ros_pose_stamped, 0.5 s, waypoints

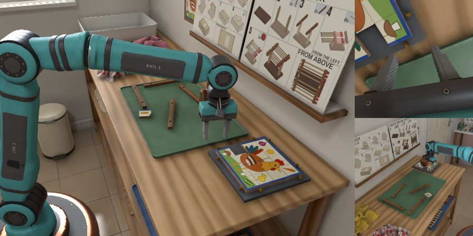R 641 -401 72, 0 0 -100, -88 47 0, 56. Camera 69 -945 646, 51 67 -55, 80 -61 0
pose: {position: {x: 0.6409, y: -0.4014, z: 0.0718}, orientation: {x: 0.515, y: -0.857, z: 0.000, w: 0.000}}
gripper: {position: 0.0556}

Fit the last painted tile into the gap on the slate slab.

pose: {position: {x: 0.6095, y: -0.2411, z: 0.0810}, orientation: {x: 0.150, y: -0.989, z: -0.001, w: -0.001}}
